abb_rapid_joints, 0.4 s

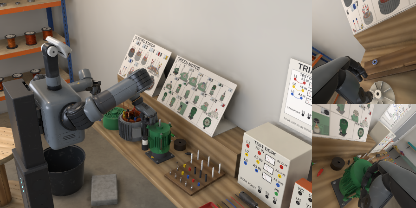R joints 113 37 -112 115 86 -85 154, 515 -58 183, -1 -1 -100, 51 -86 0, 0, tips 17 32 108, 24 53 109, 6 44 75, -13 40 67. L joints -17 52 7 120 22 -79 61, 452 505 119, 0 0 -100, -70 -72 1, 36, tips 17 -20 123, 26 -73 125, 6 -73 125, -13 -40 67. Torso joints 661. Base. Camera -402 -1595 1292, 46 74 -48, 85 -53 0
T_ROB_R: MoveAbsJ [112.6,37.5,-112.1,115.4,86.4,-85.0,153.9], vmax, fine, tool0;
T_ROB_R: g_MoveTo 0.1;
T_ROB_R: Set_thumb [17.1,31.6,107.9];
T_ROB_R: Set_index [24.5,52.9,109.1];
T_ROB_R: Set_middle [5.6,43.5,74.8];
T_ROB_R: Set_ring [-13.1,40.3,66.5];
T_ROB_L: MoveAbsJ [-17.0,52.1,7.5,120.1,21.6,-79.3,60.9], vmax, fine, tool0;
T_ROB_L: g_MoveTo 36.5;
T_ROB_L: Set_thumb [16.9,-20.3,123.5];
T_ROB_L: Set_index [25.9,-73.0,124.6];
T_ROB_L: Set_middle [5.6,-73.5,124.6];
T_ROB_L: Set_ring [-13.1,-40.4,66.7];
Set_torso [661.2];
Set_base [0.0,0.0,0.0];

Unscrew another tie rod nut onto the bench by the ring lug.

T_ROB_R: MoveAbsJ [113.0,40.3,-114.0,119.7,79.1,-80.9,148.0], vmax, fine, tool0;
T_ROB_R: g_MoveTo 0.0;
T_ROB_R: Set_thumb [18.1,38.6,105.4];
T_ROB_R: Set_index [24.5,50.6,106.6];
T_ROB_R: Set_middle [5.6,43.5,71.8];
T_ROB_R: Set_ring [-13.1,40.3,63.5];
T_ROB_L: MoveAbsJ [-16.9,52.2,7.4,120.2,21.5,-79.5,61.0], vmax, fine, tool0;
T_ROB_L: g_MoveTo 36.4;
T_ROB_L: Set_thumb [17.2,-19.9,123.5];
T_ROB_L: Set_index [26.0,-72.2,124.5];
T_ROB_L: Set_middle [5.6,-73.4,124.5];
T_ROB_L: Set_ring [-13.2,-40.5,66.2];
